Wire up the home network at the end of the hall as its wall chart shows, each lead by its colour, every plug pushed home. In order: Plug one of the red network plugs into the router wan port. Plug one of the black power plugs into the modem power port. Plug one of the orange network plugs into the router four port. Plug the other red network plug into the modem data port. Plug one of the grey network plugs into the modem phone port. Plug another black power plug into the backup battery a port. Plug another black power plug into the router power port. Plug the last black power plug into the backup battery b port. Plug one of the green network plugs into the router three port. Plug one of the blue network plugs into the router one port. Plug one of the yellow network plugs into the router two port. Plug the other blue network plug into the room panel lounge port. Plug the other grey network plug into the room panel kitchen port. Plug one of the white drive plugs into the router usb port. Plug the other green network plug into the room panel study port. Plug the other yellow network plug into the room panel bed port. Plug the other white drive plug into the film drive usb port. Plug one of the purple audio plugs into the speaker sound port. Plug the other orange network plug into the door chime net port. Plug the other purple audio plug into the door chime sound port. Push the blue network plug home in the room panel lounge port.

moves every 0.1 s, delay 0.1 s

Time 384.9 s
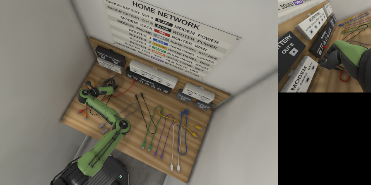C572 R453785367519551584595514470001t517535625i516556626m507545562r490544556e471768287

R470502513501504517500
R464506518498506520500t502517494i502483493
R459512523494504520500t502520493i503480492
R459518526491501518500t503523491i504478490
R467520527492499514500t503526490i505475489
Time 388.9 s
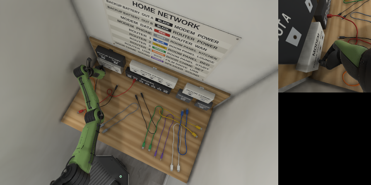C572 R431797395494569572578549461000t517537624i516557626m507545562r490544556e434766302

R501500507
R501500508
R501500509501499501500
Rt506535482
R501500506501500501500
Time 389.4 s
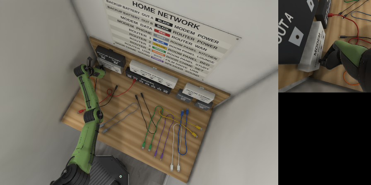C572 R431797397493569572577550461000t517538624i516558626m507545562r490544556e433764303

hold
hold
R500501501500500500500
hold
hold
R500501502
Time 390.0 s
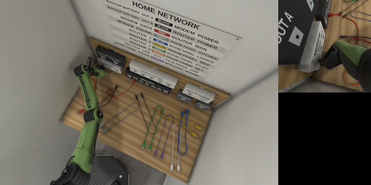C572 R431797397493569572577550460000t518538624i516558626m507545562r490544556e433765303

R500501501500500500500
hold
Rt503534482i509460475
R500500501
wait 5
R500500503t502522491i505474488
R501499505501500501500t500504499i501495499
Rt500499500i500501500
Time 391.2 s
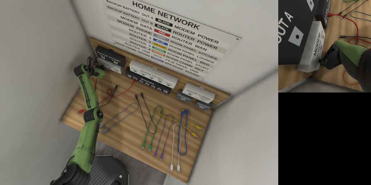C572 R431797397493569572577550460000t517537624i516558626m507545562r490544556e433764303

Rt501497500i500502500
Rt501496500i500502499
Rt500494500i499504499m500500502r500499502
Rt499496500r500498505
Rt499497500i500501499m500500505r500497506
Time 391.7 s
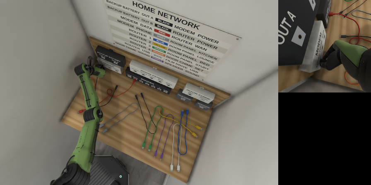C572 R431797398492569572576551460007t517532624i515563626m507545563r490543557e432764303

Rt498499500m500499508r500498507
R500499499i500499500r500499505
R499495494500500498500m499501504
R499489488500501497500m499500502r500500502
R499484480499502496500m500500502
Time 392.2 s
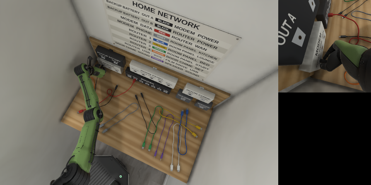C572 R431796397493569572577550460009t515530624i515564625m506544571r490540565e433764303

R498480474499501494500t500498500i500501500
R496478471500494491500m500500502
R494479473501485488500
R489485478501477486500i500501500
R484491483501473486500
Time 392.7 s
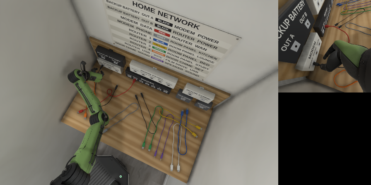C572 R429786384496569573586539467011t515528624i515565626m506544574r490540566e441770299

R479496483501471486500
R476499481501471486500
R476501480501474488500
R478501482501479491500
R486501489500488495500
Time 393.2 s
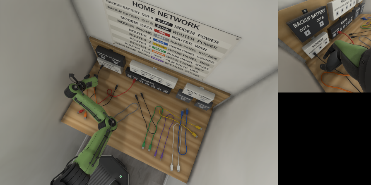C572 R418784374478570568598515515011t515528624i515565626m506544574r490540566e452776291

hold
R498501500
hold
hold
hold
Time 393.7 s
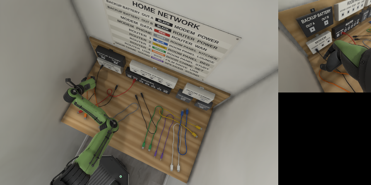C572 R415784371475571565596511525011t515528624i515565626m506544574r490540566e454778290

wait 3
R501500499 B499500495
B495500481
B490500463
R502499499 B487501449
R502499499501500500500 B486501445
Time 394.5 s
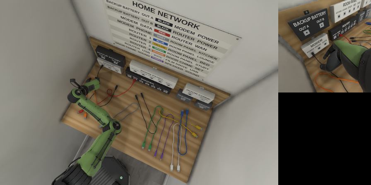C572 R430784368480571567598511518011t515528624i515565626m506544574r490540566e466778283

B487501451
B491500466
B496500485
R497500501
hold
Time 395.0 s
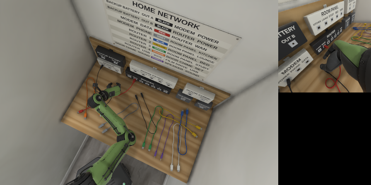C572 R457784360488571570599511506011t515528624i515565626m506544574r490540566e479778273

R500500500500500500500
hold
hold
hold
R490499499497495498500
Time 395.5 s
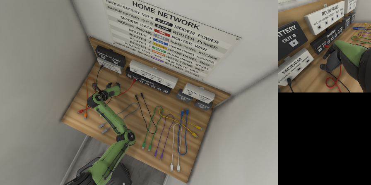C572 R456784361488571570599511506011t515528624i515565626m506544574r490540566e479778273

R479497497494489497500
R468494495492483495500
R461492495490478493500
R457492493490475491500
R456492491490472490500
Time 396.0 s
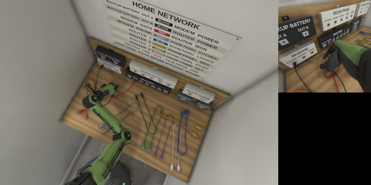C572 R444783359479579557596505528011t515528624i515565626m506544574r490540566e472780275

R457492488491471489500
R458492487492471488500
R461494485494471488500
R463496484494471487500
R466498483495472486500
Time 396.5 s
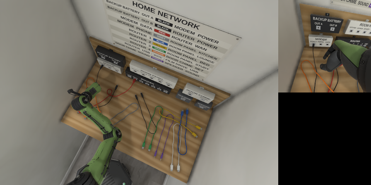C572 R422779351475592531570495571011t515528624i515565626m506544574r490540566e457784277

R468500482496472486500
R471503480496472486500
R473506478496472485500
R475509477497472485500
R478512477498472485500
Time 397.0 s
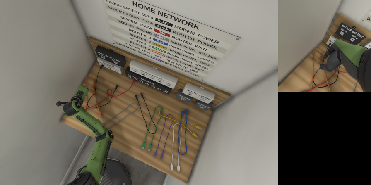C572 R407780340489598513523489597011t515528624i515565626m506544574r490540566e445788275

R481516475498472485500
R483520473497473485500
R486525472497474485500
R490529474497475486500
R495531481498483491500
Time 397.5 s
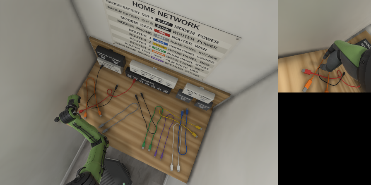C572 R398791325513599509466496594011t515528624i515565626m506544574r490540566e437798263

R498530490499492496500
R500526496499497499500
R501519499
R500510500
R500503500
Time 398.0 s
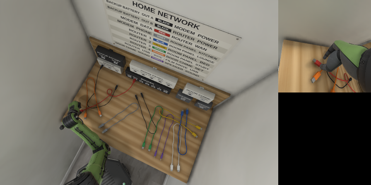C572 R398804322519598509455500589011t515528624i515565626m506544574r490540566e440802256

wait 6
R499500500
hold
hold
hold
R501507500
R502513500
R502514500
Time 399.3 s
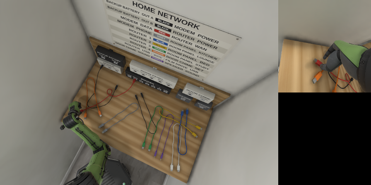C572 R398806322518598509455500589011t515528624i515565626m506544574r490540566e442803254

R502511500
R501507500
R500505500
R500503500
hold
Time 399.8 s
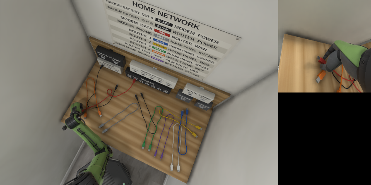C572 R399811322518598509455500589011t515528624i515565625m506544574r490540566e443804252

hold
Rt500503500i500496500
Rt500504500i500495500
Ri500494500
Rt500503501i501494500
Rt500503501i501493500
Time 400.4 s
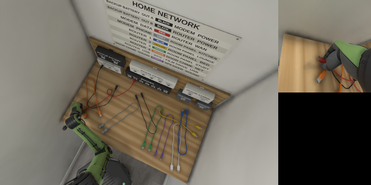C572 R399811322518598510455500589006t515532624i515562626m506544574r490540566e443804252

Rt500501500i501496499
Rt501511496i502486495m500500498r500500498
Rt502523491i504477490m500500497r500500497
Rt503530486i505472486m500500497r500500497
Rm500500497r500500497
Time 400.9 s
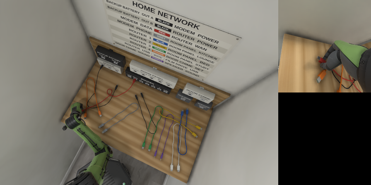C572 R399811322518598510455500589004t515532624i516558626m506544573r490540564e443804252

Rt504529487i506471486m500500497r500500497
Ri505471486m500500497r500500497
Rm500500497r500500497
Rt505527489i505473488m500500497r500501497
R500497500t505529487i506472486m500500497r500501497
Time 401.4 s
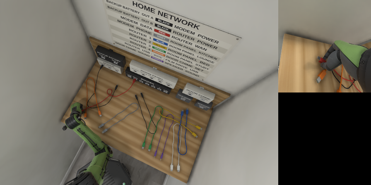C572 R399811322518598509455500589003t514533624i516558626m506544568r490540560e443804252

R499491500500500499500m500500497
R498484501t504525490i504476489m500500497r500501498
R498479500t504516495i503484494m500500497
R497475497500500500500t503514496i501487495m500501498r500501499
R496474494499500500500i500486495r500501500
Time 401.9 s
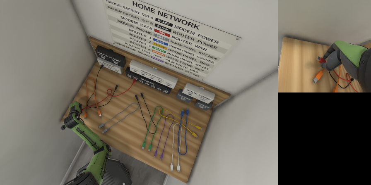C572 R398804322519598509455500589003t515533624i517558626m506545563r490542556e440802256

R497480495498500500500i502487495
hold
hold
R500500500
hold
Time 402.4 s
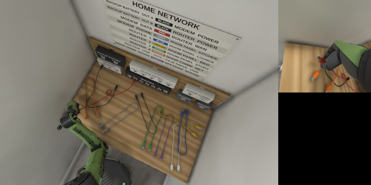C572 R397798320519598508455502589004t515533624i516558626m506546562r490543556e437800259

hold
B498500499
B489500493
B475500484
B465501477
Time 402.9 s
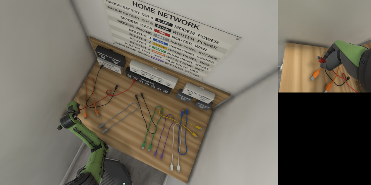C572 R400798318519598507456502590004t515533624i516558626m506546562r490543556e441800255

B465501477
B476500484
R498502502500500500500t504515495
hold
hold
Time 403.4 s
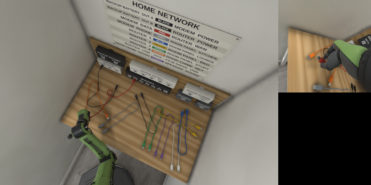C572 R416797307519598507461501592004t515533624i516558626m506546562r490543556e451801244

hold
hold
R502504488504498501500
R503510479507495502500
R504518480506496502500
